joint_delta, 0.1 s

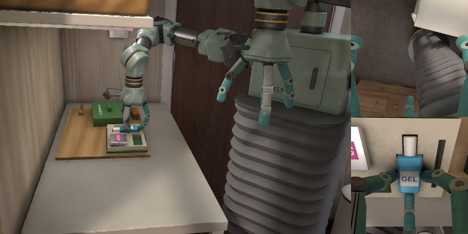R joints 61 101 -76 128 -122 90 -15, 261 -485 47, 0 -1 -100, -96 -30 0, 40, tips 0 -29 146, 25 15 146, -23 13 146. L joints 115 16 -88 93 -106 120 -53, 452 26 294, 0 0 -100, 0 -100 0, 142, tips 0 82 147, 71 -41 147, -71 -41 147. Torso joints 357. Base. Camera 1067 247 488, -78 -53 -34, -58 81 6

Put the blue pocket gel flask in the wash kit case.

R500500500500500500500504t500498500i502500500m498501500 B500500500
